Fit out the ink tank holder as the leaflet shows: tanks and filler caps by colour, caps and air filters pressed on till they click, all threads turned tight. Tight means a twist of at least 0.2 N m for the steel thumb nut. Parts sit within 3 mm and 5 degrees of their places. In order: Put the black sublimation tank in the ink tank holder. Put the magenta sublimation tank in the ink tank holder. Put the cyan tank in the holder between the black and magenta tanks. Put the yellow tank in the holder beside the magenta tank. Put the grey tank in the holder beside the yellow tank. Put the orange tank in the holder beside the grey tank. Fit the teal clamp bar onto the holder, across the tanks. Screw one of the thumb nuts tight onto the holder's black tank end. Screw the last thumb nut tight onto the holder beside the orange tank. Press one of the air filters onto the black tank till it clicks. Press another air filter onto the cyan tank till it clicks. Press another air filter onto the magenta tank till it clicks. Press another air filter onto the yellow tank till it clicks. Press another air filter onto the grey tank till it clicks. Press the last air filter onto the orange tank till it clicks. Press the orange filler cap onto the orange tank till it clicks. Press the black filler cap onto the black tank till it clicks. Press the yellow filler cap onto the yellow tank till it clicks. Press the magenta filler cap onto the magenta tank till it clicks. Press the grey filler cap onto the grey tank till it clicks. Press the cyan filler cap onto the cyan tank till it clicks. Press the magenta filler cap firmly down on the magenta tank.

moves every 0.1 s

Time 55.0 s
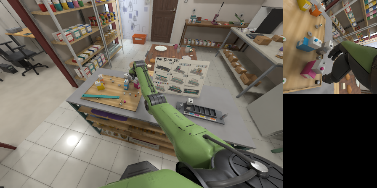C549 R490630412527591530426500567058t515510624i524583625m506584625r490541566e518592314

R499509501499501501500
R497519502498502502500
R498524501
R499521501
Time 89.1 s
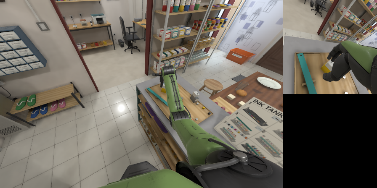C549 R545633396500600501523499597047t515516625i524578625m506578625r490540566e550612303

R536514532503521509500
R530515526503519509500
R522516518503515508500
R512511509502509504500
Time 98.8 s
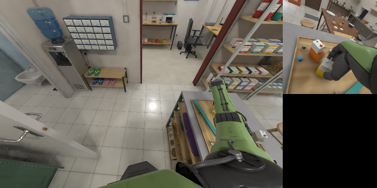C549 R649650351509599510583498444039t515519624i524574625m506574625r490541564e595597292

R500485500499501500500
R500478500
R500476500499500499500
R493477506497494502500t500492500i500509500m500509500
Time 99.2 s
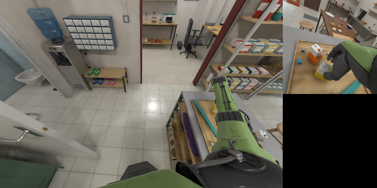C549 R649642351510599508582497443040t515519624i524574625m506574625r490540566e596595292

R481479516494484506500t500491500i500510500m500510500
R469483526492476510500
R459488532492471511500
R454492534494470510500
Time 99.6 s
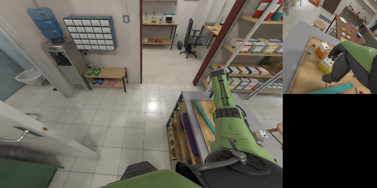C549 R637635360496600499596504471058t515511624i524583625m506584625r490540566e593594296

R452495535496470508500
R452497535497470507500
R451498534498470506500
R450498534499471505500
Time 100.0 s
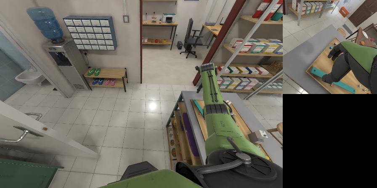C549 R619634372488599491599513509058t515510624i524583625m506584625r490540566e584596302

R449498533500471504500
R449498532501471503500
R448498531502471502500
R452498528502474501500
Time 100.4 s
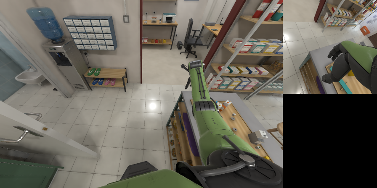C549 R595633387488598486583518554058t515510624i524583625m506584625r490540566e573597308

R459497524503478500500
R472498517502485500500
R486499508501493500500
hold
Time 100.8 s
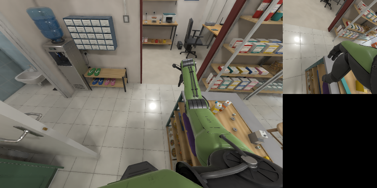C549 R583632394492599486568516572058t515510624i524583625m506584625r490540566e567597310

hold
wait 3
R499500500
hold
hold
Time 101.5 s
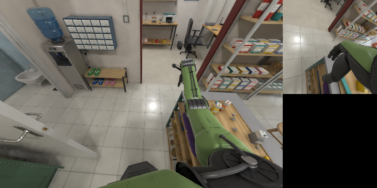C549 R583632394492599486568516572058t515510624i524583625m506584625r490540566e567597311

R500500500500500500500
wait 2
R500499500 B500500493
B500500481
B500500466
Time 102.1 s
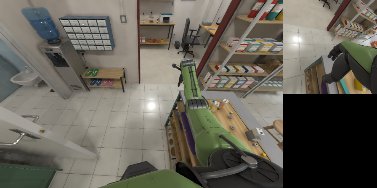C549 R583632394492599486568516572058t515510624i524583625m506584625r490540566e566597311

R502500499 B500500454
B500500443
R501500500 B500500434
B500500427
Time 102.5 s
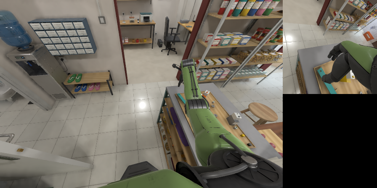C549 R584632394492599486568516572058t515510624i524583625m506584625r490540566e564597312

B500500423
R501500499 B500500422
B500500424
B500500428
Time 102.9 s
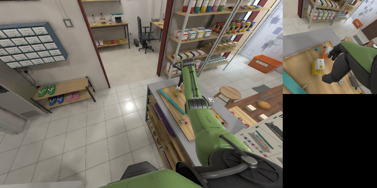C549 R584632394492599486568516572058t515510624i524583625m506584625r490540566e567597311

B500500435
R499499500 B500500445
B500500456
R498500500 B500500468
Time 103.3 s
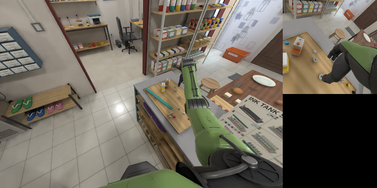C549 R583632394492599486568516572058t515510624i524583625m506584625r490540566e565597312

B500500482
R498500500
hold
hold
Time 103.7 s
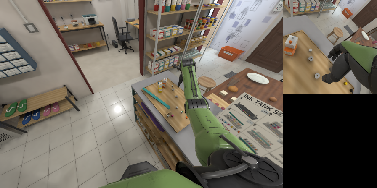C549 R583632394491599486568516572058t515510624i524583625m506584625r490540566e567597311

hold
hold
R484501507501491499500
R466503516502481498500
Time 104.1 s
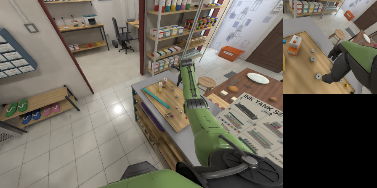C549 R579633396493599486561515578058t515510624i524583625m506584625r490540566e565597311

R451505522504474497500
R446506524505471496500
R444508524506469494500
R446509522506469493500
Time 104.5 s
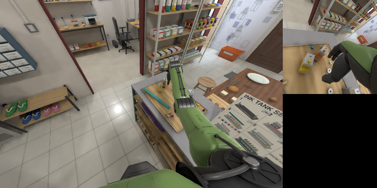C549 R558636406505600493524506597058t515510624i524583625m506584625r490540566e554599313

R456512517505473492500
R467513512505479493500
R481510506503488496500
hold
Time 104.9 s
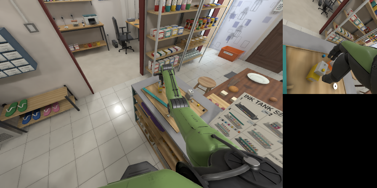C549 R547640410514599500498500600058t515510624i524583625m506584625r490540566e547600313

hold
R500500500500500500500
hold
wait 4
R501500499
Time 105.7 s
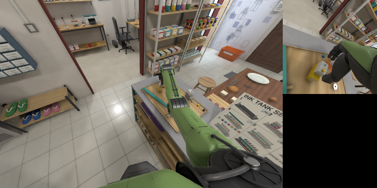C549 R546640410514599500498500600058t515510624i524583625m506584625r490540566e546600314

hold
hold
hold
R500510502500501501500
R500520503
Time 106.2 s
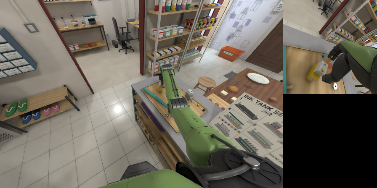C549 R547641411514599500499500600058t515510624i524583625m506584625r490540566e547600314

R500524502500501501500
R500520501
R500512500
hold
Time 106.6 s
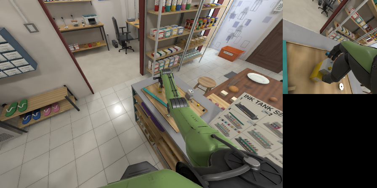C549 R547650411513599500500500600058t515510624i524583625m506584625r490540566e546599314

hold
Rt500505500i500496500m500496500
R499500500500500500500t500513500i500488500m500488500
Ri500488500
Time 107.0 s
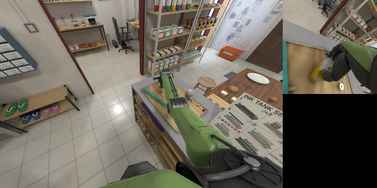C549 R547650411513599500500500600043t515518625i524576625m506576625r490540566e546599314

Rt500501500i500499500m500499500
Rt501509498i499497499m500498499r500500499
Rt502525493i498489497m500490496r500500497
Rt504539485i498481495m500481493
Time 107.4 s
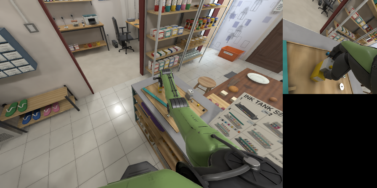C549 R547650411513599500500500600036t515523624i523574625m506574624r490540564e546599314

Rt504537485i498480495r500500497
R500497500t504539484i498477494m499479493r500500497
R500485500t504538485
R500474500t504535486i498479494m499480493r500500497
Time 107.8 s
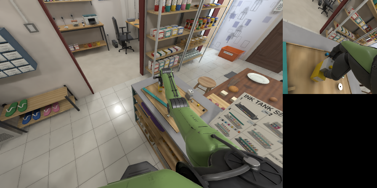C549 R547648411513599500500500600034t515523624i523573625m506573624r490540561e546599314

R500479500t503532489i498483496m500484495
R500491499500500500500t503528491i499485497m500487496r500501497
R500498500t502524493i499487498m500488497
Rt502521494i499488497m500489497r500501498
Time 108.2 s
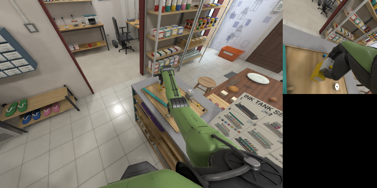C549 R547642411513599500500500600035t515523624i524573626m506573625r490541557e546599314

R499496499t501518496i499490498m500491498r500501499
R491480493499497499500t501516496r500501499
R481463487497493497500t501518496i499491498r500501499
R473453481497491497500t502520495i499490498m499491497
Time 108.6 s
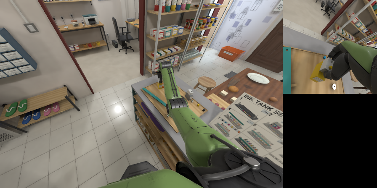C549 R542632408516599499494502600036t515522624i524572625m507573625r490543556e545600313

R469451477497490498500t502522494i499489498m499490497
R466452474498490498500t502524493i499488497m499489496
R466452473499489499500t502525493
R467454471501489500500i499487497m500488496
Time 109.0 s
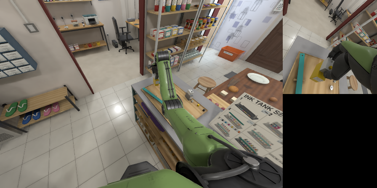C549 R529612397518598500479504598035t515522624i524572625m506573625r490543556e539601313

R468455471502490500500t502526492
R472461473502491501500
R477468478502492501500
R486481487
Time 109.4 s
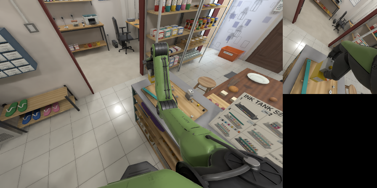C549 R519598388517598506468500595035t515522624i524572625m507573625r490543556e533601313

R495493495500498500500t502524493i498488497
hold
R499500500t502523494i498489498m499490497
hold
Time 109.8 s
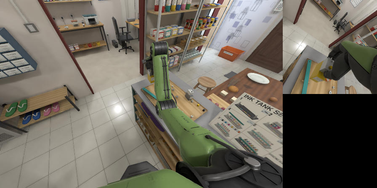C549 R518597386517598506466500594035t515522624i523573625m506573625r490543556e532600312

hold
R499499500
R499499500t502522494
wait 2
B500500498
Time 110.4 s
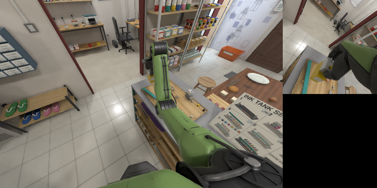C549 R517597387516598506466500594035t515522624i523573625m506573625r490543556e531600313

B500500494
R500499500 B500500487
B500500479
B500500472
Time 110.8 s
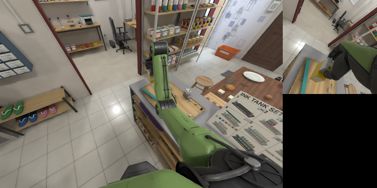C549 R517597387517598506466500594035t515522624i523573625m506573625r490543556e532600313

R501499499 B500500465
R501499499 B500500459
B500500453
B500500447
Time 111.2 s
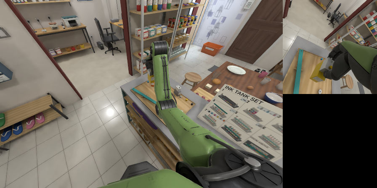C549 R518597387517598506466500594035t515522624i523573625m506573625r490543556e532600313

B500500442
R501499500 B500500437
B500500432
B500500427
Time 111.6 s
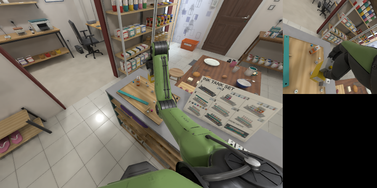C549 R518597387517598506466500594035t515522624i523573625m506573625r490543556e532600313

B500500424
B500500421
B500500418
R501499499 B500500416
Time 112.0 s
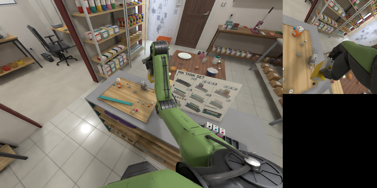C549 R518597387517598506466500594035t515522624i523573625m506573625r490543556e532600313

Rt501522494i500489497 B500500413
B500500412
B500500413
B500500414
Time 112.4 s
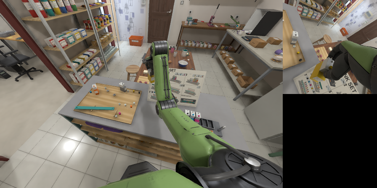C549 R518597387517598506467500594035t515522624i524572625m506573625r490543556e532600313

Rt501524494i499488498m500489497 B500500414
Rt501524493 B500500414
B500500417
B500500420
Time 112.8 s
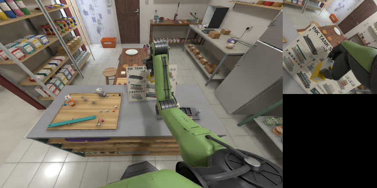C549 R518597387517598506467500594035t514522624i525572625m507573625r490543556e532600313

Rt502522494i498489497 B500500423
B500500427
Rt502521495i499490498m499490497 B500500431
B500500435
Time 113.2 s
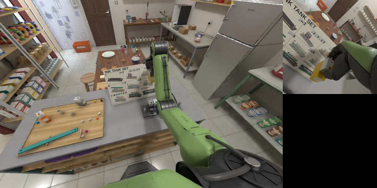C549 R518597387517598506467500594035t514522624i524572625m506573625r490543556e532600313

R499500500t502522494 B500500440
Ri499489497 B500500445
B500500452
B500500458
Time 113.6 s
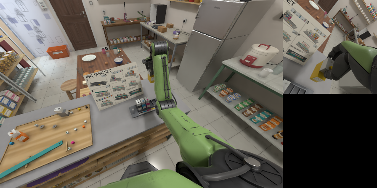C549 R518597387517598506466500594035t514522624i524572625m506573625r490543556e531600313

Rt503523494m500489497 B500500465
R499499500t503524493i498488497m499488496 B500500471
Rt503525493 B500500478
B500500484
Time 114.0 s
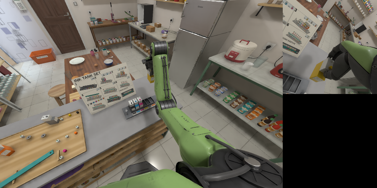C549 R518597387517598506466500594035t515522624i524572625m506573625r490543556e531600313

R499499499 B500500492
hold
hold
hold
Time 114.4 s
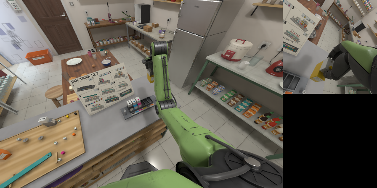C549 R517597386516598506466500594035t515522624i524572625m505572625r490543556e531600313

hold
hold
R500502500
R499508500e500509500
R499517499e500517500
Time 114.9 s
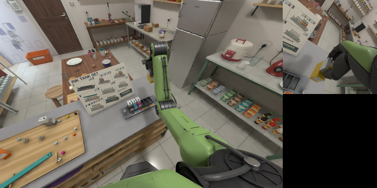C549 R517597387516598506466500594035t515522624i524572625m505572625r490543556e531600313

R500523499e500523499
R500525500t502526492i499487497m500488496e500523498
R500523500e500522499
R500518500e500519501
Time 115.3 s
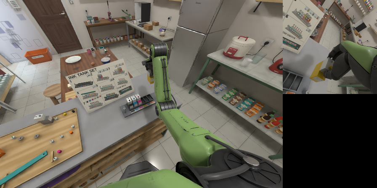C549 R517599386516598506466500594035t515522624i524572625m506573625r490543556e531601312

R500511500e499515504
hold
Rt501525493
hold
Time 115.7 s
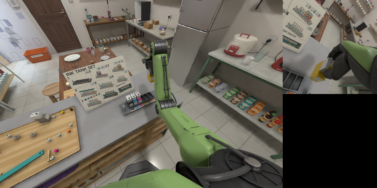C549 R517596387516598506466500594035t515522624i524572625m506573625r490543556e531600313

hold
Rt502524494i499488498m500489497
R495504494500499500500
R483512481499495501500
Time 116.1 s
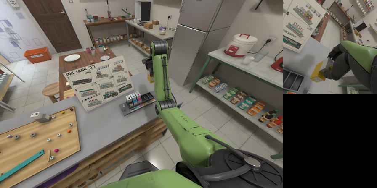C549 R517596386516598506466500594035t515522624i524572625m506573625r490543556e531601312

R472521467499492503500t502522494i499489498m500490497
R467527460500490504500t501520495i499490498
R472531464500491503500t501519495m500491497
R485533478499495502500
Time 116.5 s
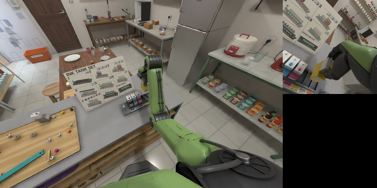C549 R506606373512599508455498590036t515522624i524573625m506573625r490543556e524613300

R496534492499499501500i499491498
R499535498i499490498
R497532498t502520495m499490497
R496525498500500501500
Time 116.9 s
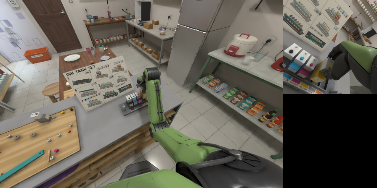C549 R503622369510599507453499588036t515522624i524572625m506573625r490543556e524620291

R497517498
hold
R500502500
hold
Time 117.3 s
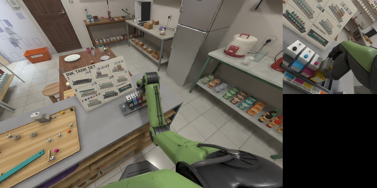C549 R503627369509599507453498588036t515522624i524573625m506573625r490543556e524622289

hold
R500500500
R500501500500501501500
R500502500
hold
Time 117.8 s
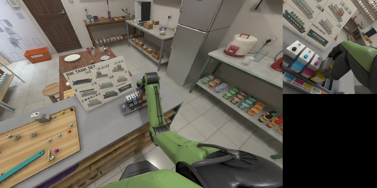C549 R503627369509599507454498589036t515522624i524573625m506573625r490543556e524623289

R500502500
R500503500
R500504500
R500504500
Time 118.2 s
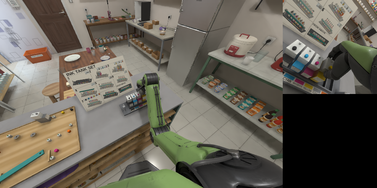C549 R503628369509599507454498589036t515522624i524573625m506573625r490543556e525623288

R500503500
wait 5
R501499500
hold
R501500500500500500500
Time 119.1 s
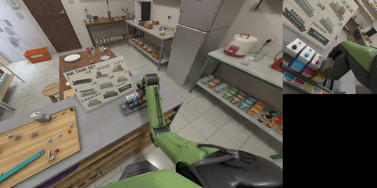C549 R503629369509599507454498589036t515522624i524573625m506573625r490543556e525623288

hold
hold
R500506499
R500513499500499499500t502516496i499492498m500492497
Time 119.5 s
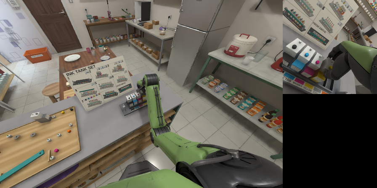C549 R503630369509599507454498589036t515522624i524573625m506573625r490543556e525624287

R500511499t500505499i500497499m500497499
R500503500500500500500t500499500i500501500m500501500
Rt500498500i500502500m500502500
Rt500497500i500503500m500503500
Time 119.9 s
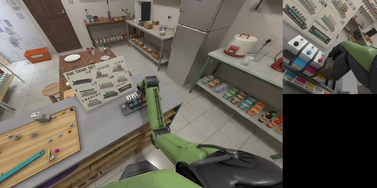C549 R503633369509599507454498589040t515520624i524575625m506575625r490543556e525624286

Rt500496500i500504500m500504500
Rt500495500i500504500m500505500r500498504
Rm500502500r500499505
Rt500498500r500499505
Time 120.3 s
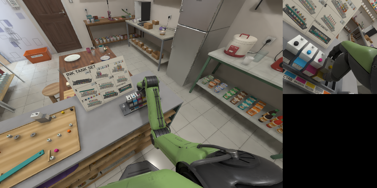C549 R503633369510599507454498589049t515515624i524579625m506579625r490541560e525624286

Rr500499506
R500499500r500499505
R500491500
R500481500
